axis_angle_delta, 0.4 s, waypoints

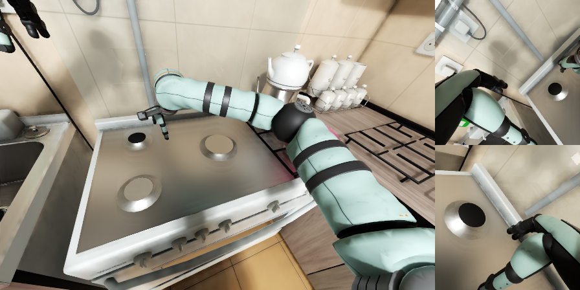R 676 -38 74, 2 2 -100, 97 23 2, 81, tips 13 -9 104, 18 88 105, 3 88 106. L 562 116 345, 0 1 -100, -100 0 0, 81, tips 13 10 103, 18 -89 104, 3 -90 105. Camera 226 -34 402, 66 -33 -68, -37 -92 10

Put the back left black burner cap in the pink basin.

right position: 3.4 8.8 -2.2; rotation: 0.03 -0.21 0.98 3.5; thumb: 0.0 0.0 0.1; index: 0.0 0.0 0.0; middle: 0.0 0.0 0.0
left position: 0.0 0.1 0.0
